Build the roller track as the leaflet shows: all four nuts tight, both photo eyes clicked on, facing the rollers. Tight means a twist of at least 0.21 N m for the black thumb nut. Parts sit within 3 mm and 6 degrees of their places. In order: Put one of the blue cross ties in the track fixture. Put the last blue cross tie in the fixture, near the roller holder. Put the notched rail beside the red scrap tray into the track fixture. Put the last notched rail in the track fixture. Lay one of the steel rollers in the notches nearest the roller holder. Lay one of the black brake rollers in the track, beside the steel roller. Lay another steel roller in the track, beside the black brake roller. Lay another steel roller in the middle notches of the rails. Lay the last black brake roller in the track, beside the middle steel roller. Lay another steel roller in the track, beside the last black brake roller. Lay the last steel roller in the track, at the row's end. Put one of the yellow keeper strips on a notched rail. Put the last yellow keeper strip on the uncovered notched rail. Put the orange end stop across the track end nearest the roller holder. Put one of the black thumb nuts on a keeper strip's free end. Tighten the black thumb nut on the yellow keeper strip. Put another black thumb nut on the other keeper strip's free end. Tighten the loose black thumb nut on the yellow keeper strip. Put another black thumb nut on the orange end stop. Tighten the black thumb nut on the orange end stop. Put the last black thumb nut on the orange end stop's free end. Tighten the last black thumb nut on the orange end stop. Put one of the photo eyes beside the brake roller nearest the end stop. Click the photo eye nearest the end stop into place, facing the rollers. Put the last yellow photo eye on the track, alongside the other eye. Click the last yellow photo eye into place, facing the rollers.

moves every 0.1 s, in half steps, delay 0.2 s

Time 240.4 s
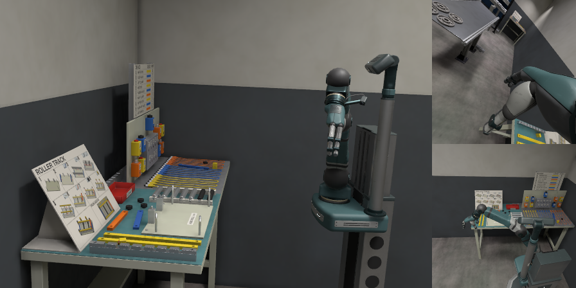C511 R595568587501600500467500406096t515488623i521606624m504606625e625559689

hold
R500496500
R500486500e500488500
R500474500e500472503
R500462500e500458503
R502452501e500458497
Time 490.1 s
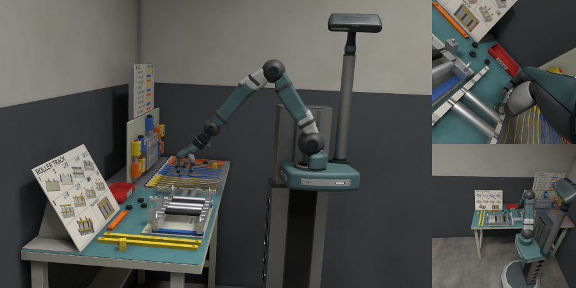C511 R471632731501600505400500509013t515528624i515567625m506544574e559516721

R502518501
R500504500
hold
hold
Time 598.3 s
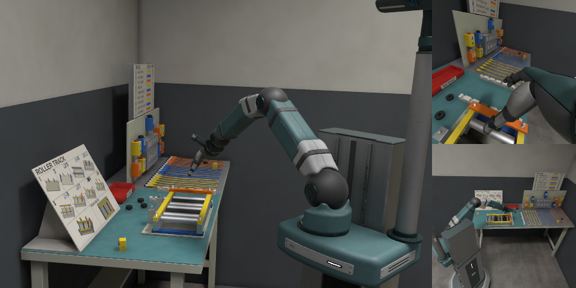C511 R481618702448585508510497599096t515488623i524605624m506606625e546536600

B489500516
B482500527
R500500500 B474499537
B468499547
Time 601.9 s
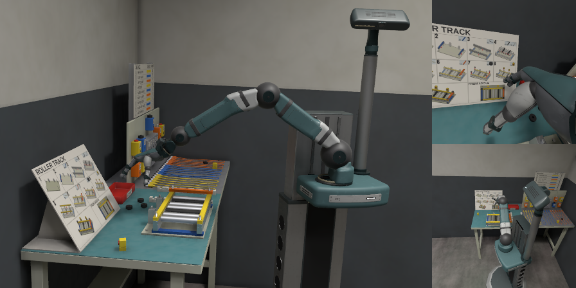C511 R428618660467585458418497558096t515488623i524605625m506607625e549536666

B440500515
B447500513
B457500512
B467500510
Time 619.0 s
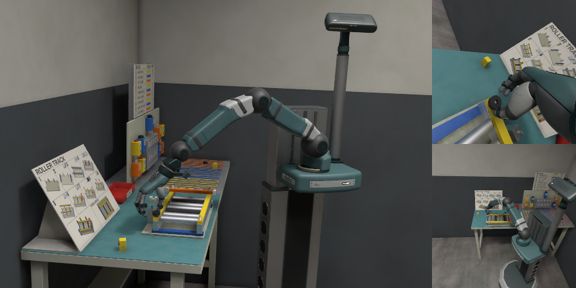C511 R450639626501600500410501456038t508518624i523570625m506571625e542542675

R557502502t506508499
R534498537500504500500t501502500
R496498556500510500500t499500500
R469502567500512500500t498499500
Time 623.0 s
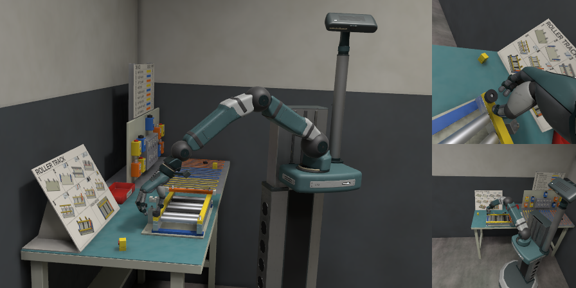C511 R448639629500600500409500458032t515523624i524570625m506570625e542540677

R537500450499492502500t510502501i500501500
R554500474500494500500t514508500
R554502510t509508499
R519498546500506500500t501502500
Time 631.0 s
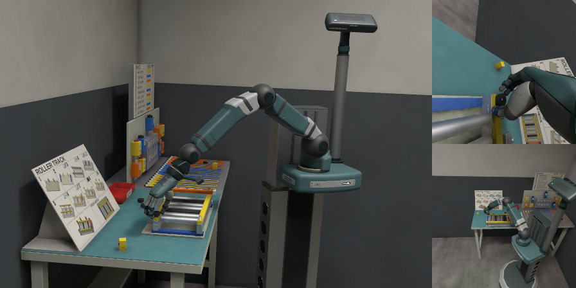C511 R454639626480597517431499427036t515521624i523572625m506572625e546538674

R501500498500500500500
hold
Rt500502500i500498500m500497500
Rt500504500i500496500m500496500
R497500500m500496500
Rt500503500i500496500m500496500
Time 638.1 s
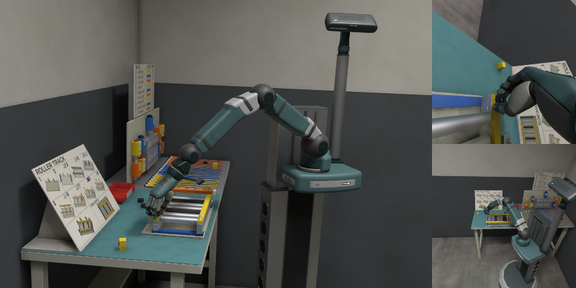C511 R454639626479596518433500426019t515529624i524561625m506564625e546538674

hold
R497498500498502499500
R497498500497506498500
R497498500492512494500
R494498501488520490500
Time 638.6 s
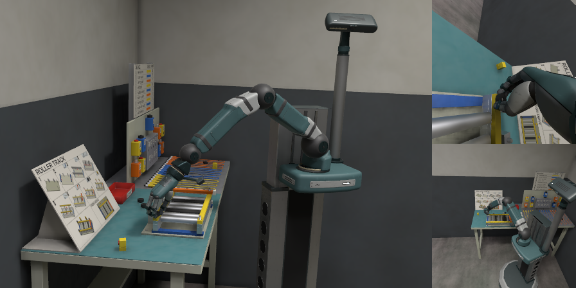C511 R454639626480596518433500426017t515530624i524561625m508564625e546538674

R493498502484526488500
R493498502483530486500
R493498505482530488500
R493498505482530488500t510541479i497483493m497479490
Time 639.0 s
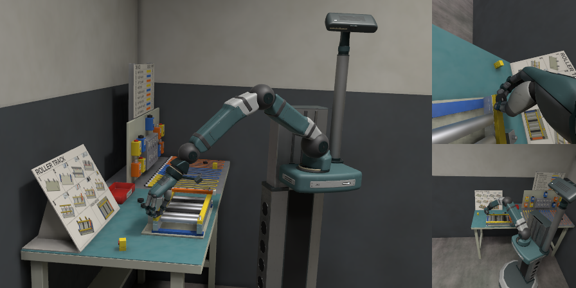C511 R454639626488598513424499435017t513530624i524560625m508564625e545538674

R493498505486526489500
R493498505489520491500
R493498505494512495500t514541479i497485493m497477489
R496498505497506498500
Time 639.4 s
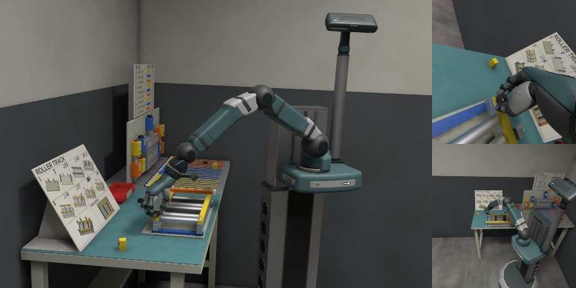C511 R454639625498600503413500451017t509530624i524558625m508565625e544539675

R496498505498504499500
Rt515542479m493477489
hold
R496498505498504499500t517542478
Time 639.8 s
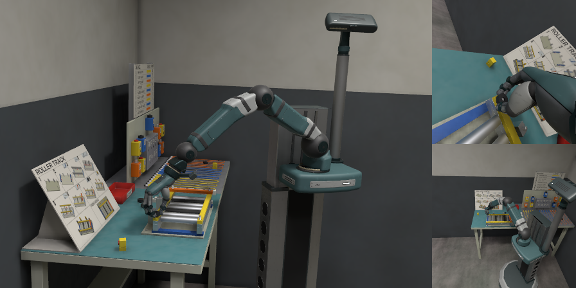C511 R454639626500600500411500455016t509530624i524558624m512565625e544539675

R496498505496508499500
R495498506490514497500
R495498506484524495500
R497498507479528494500t517542478m495476488
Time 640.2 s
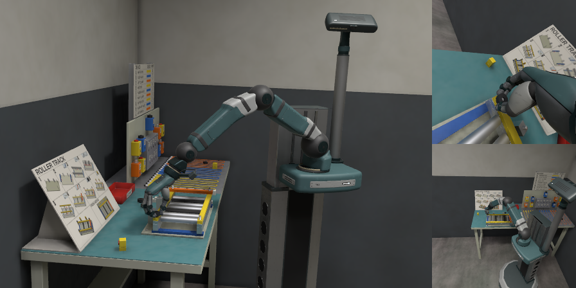C511 R454639626500600499410500457017t510530624i524558624m510565625e544539675

R495498509478530495500
R495498509477532494500
R494498508477532494500t517541478i496482493m503482492
R494498508481526495500
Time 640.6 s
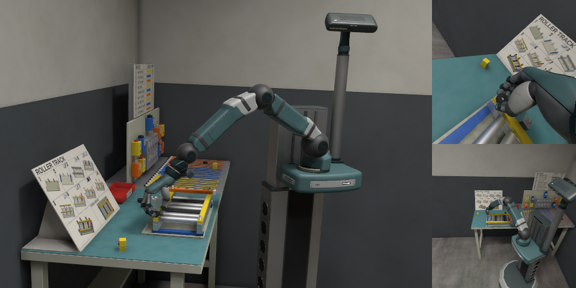C511 R454639626503599487404499472016t512531624i524560625m502563624e544538676

R495498506484520497500
R495498503490514497500i495481491m500480490
hold
R494496501497504500500
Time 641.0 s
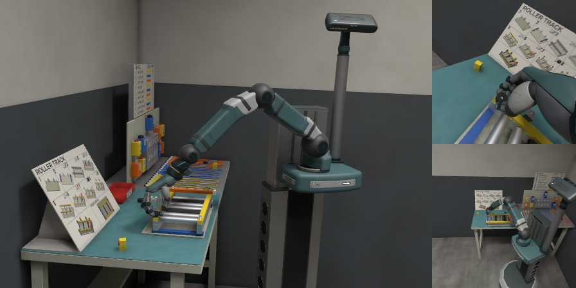C511 R454639626503596474401500489016t512531624i526560626m506564625e545537677

R496496502
hold
hold
Rt510522492i497490496m500489496
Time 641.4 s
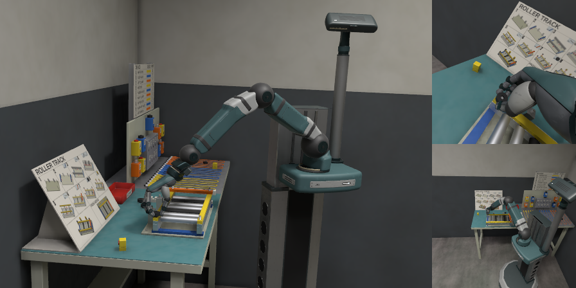C511 R454639626503596472400500492016t512531624i526560625m504564624e545537677

Rt500499500i500499500m500499500
Rt500498500i500502500m500502500
Rt501496500i500504500m500504500
Rt503491499i500512499m500511500
Rt504491500i499512499m501509500
Rt503494501i498508500m502503501
Rt502499501i498502501m502498501
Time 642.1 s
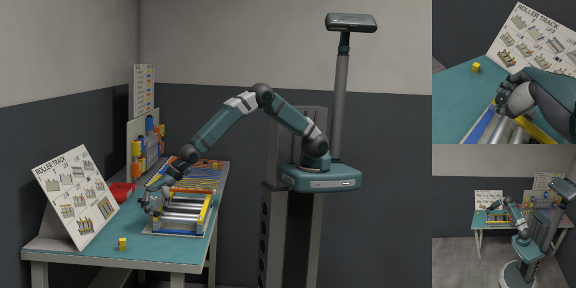C511 R453639626502596471400500492028t512525624i526565625m504570625e545537677

Rt501502500
Ri499498500
Rt500501500
hold
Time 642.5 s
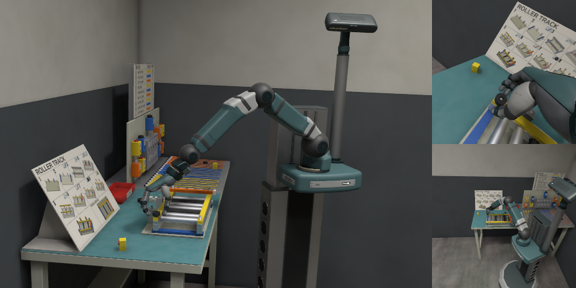C511 R453639626502596471400500493037t515521624i524573626m506572625e545537677

hold
R500494500t500499500i500501500m500501500
R500484500
R500472500
R500464500
R500466500
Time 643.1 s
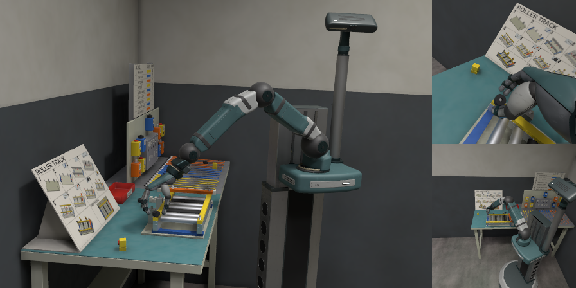C511 R453637626502596471400500493037t515521624i524573625m506573626e545536678

R500476500
R500488500
hold
R500500500
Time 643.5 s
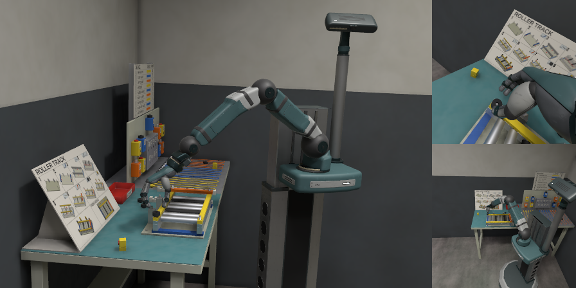C511 R453631626502596471400500493038t515520624i524573625m506573626e547533679

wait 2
R497480510503500500500
R492462527504500501500
R481464559507500503500
R474486587512500502500
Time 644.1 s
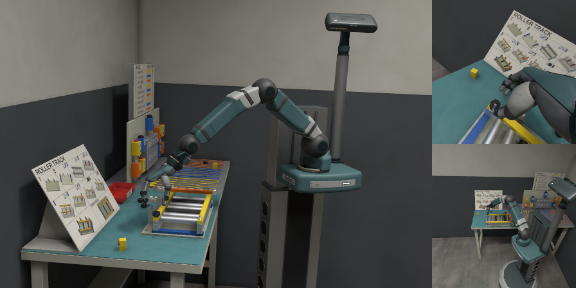C511 R453628628502596472400500493038t515520624i524573625m506573626e548533679

R469498603514500501500
R468500605513500503500
R469498606513502503500
R468500605514502501500
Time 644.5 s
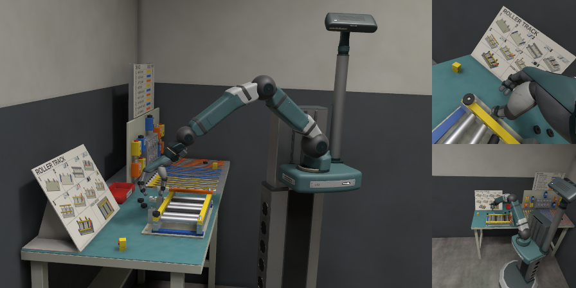C511 R447625645501598480400499493038t515520624i524573625m506573626e548530685

R466500606514500501500
R466500606514500501500
R468498607514500498500
R468500607514500498500
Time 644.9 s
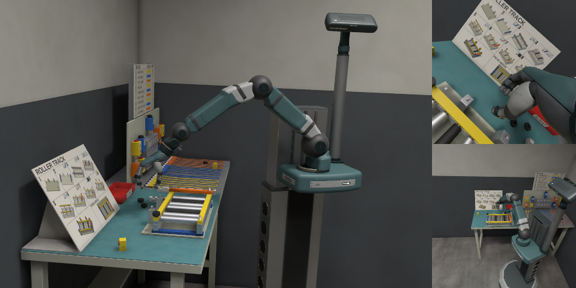C511 R441625666499599489400498493038t515520624i524573625m506573626e545530693

R468508600513500500500
R473518588510500500500
R480544563508500499500
R490570538
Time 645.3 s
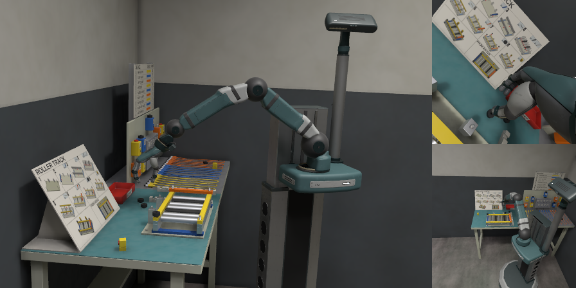C511 R434626687500600498400500493038t515520624i524573625m506573626e542533700

R497570516
R499552507
R500526503
hold
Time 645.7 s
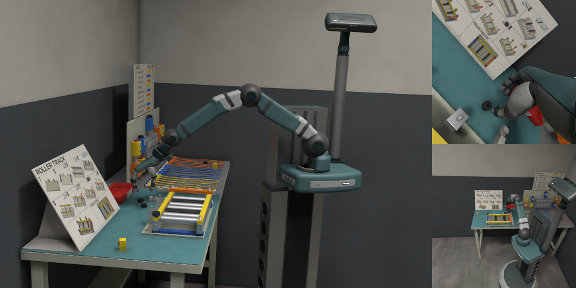C511 R432638694500600501400501493038t515520624i524573625m506573626e536539703

hold
hold
hold
R498530499
R498560499
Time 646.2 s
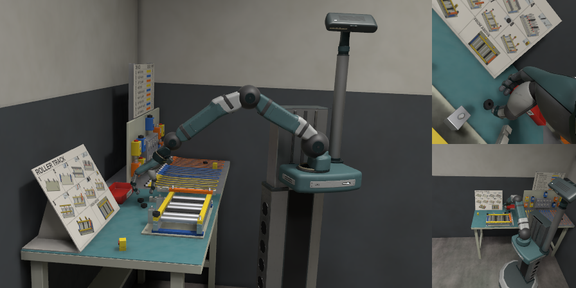C511 R432641694500600501400500493038t515520624i524573625m506573626e535541703

R500572500
R500558500
R500536500
R500520500
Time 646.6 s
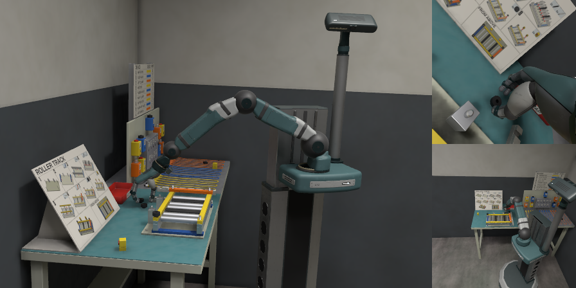C511 R432651694501600501400501493038t515520624i524573625m506573626e532546703

R500508500
hold
R500500500
hold
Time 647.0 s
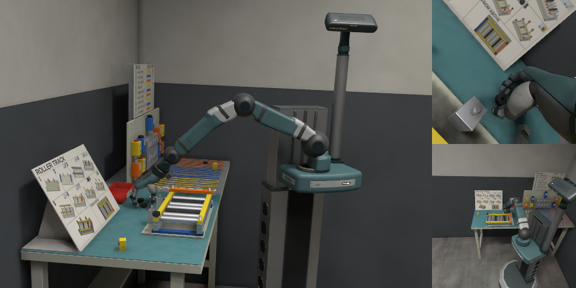C511 R432655694500600501400500493038t515520624i524573625m506573626e531549703

hold
Rt500505500i500495500m500494500
hold
Rt500505500i500495500m500494500
Rt500504500i500495500m500494500
Rt500504500i500495500m500494500
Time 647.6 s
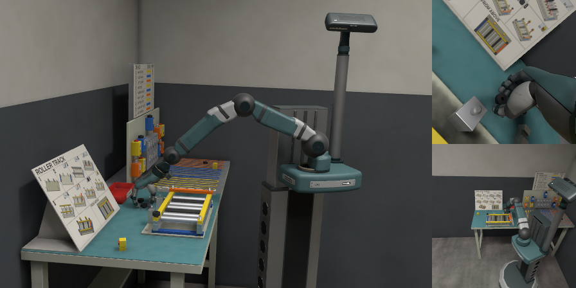C511 R432655694500600501400500493029t515524624i524568625m506568626e530549703

Rt500504500i500495500m500494500
Rt500499500i500494500m500500499
Ri500494500
Rt500502500i500498500m500498499
